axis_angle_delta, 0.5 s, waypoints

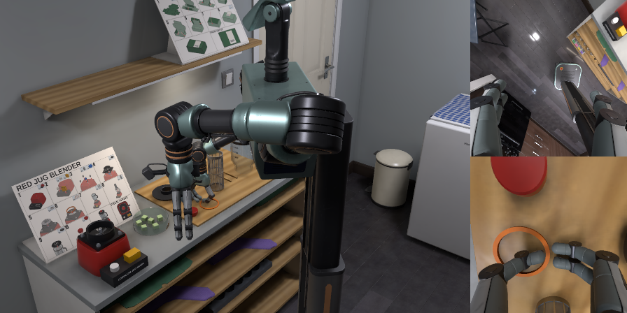R 277 -501 11, 0 0 -100, 83 -56 0, 9, tips 0 -14 130, 12 12 131, -12 13 131. L 314 326 505, 0 0 -100, 0 -100 0, 126, tips 0 75 145, 12 -74 147, -12 -74 147. Base. Camera 268 1301 1158, -7 -88 -46, -100 8 -2

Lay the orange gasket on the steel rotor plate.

right position: 0.0 0.0 0.0; gripper: 0.0; thumb: 0.0 0.5 0.0; index: 0.0 -0.7 0.0; middle: 0.0 -0.7 0.0
left position: 0.0 0.0 0.0
base: 0.0 0.0 0.0
